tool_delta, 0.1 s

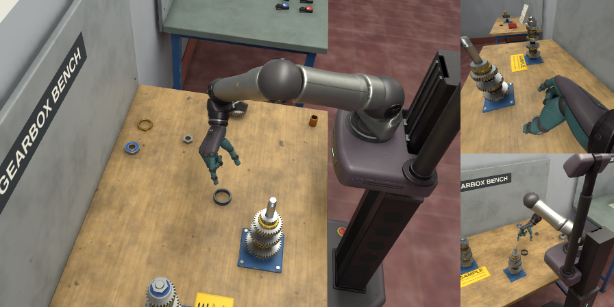R 57 1080 849, 44 81 -38, -65 0 -76, 57, tips 15 -2 125, 15 96 126, 6 43 74, -10 40 66, -21 39 59. Base. Camera 1236, 5 76 65, 100 -6 0

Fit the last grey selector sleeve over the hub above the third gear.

R436497522501499497501t500500500i500500500m500500500r500500500l500500500
